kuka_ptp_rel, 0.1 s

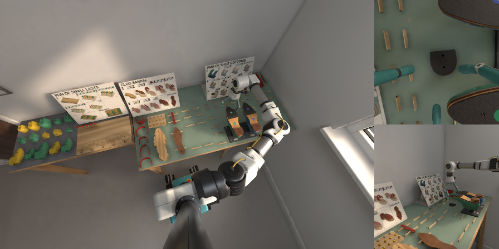R joints 60 68 -57 70 -104 89 37, 534 -537 882, -1 -3 -100, -79 61 -1, 83, tips 0 -48 199, 41 24 199, -41 24 199. Torso joints 378. Base. Camera 54 -29 1880, 39 -11 -91, -29 -96 -1

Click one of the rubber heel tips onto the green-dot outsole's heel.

PTP_REL {A1 -0.10, A2 0.01, A3 -0.02, A4 0.00, A5 0.01, A6 -0.13, A7 0.00}
GRIP(83.4)
